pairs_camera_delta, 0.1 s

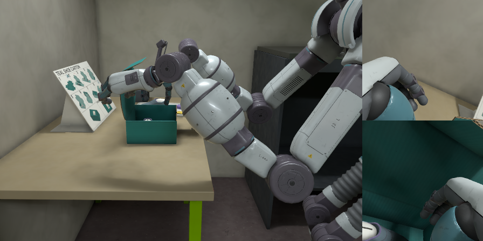R -110 -93 1310, -11 95 30, -95 -19 25, 78, tips 21 9 153, 30 107 155, 6 107 155. L -210 -85 1006, -35 33 88, 91 -12 41, 44, tips 22 -26 153, 30 -90 155, 5 -91 155. Base. Camera 1217, 1 -96 -29

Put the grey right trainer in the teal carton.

R: position x=-1 y=-10 z=+32 rotation rx=-0.1 ry=+9.3 rz=+2.1 grip=+1 thumb thumb_x=+0 thumb_y=+0 thumb_z=+0 index index_x=+0 index_y=+0 index_z=+0 middle middle_x=+0 middle_y=+0 middle_z=+0 | L: position x=+0 y=+0 z=+0 rotation rx=-0.1 ry=+0.0 rz=+0.1 grip=+1 thumb thumb_x=+0 thumb_y=+0 thumb_z=+0 middle middle_x=+1 middle_y=+0 middle_z=+0 | base forward=+0 left=+0 turn_left=+0.0
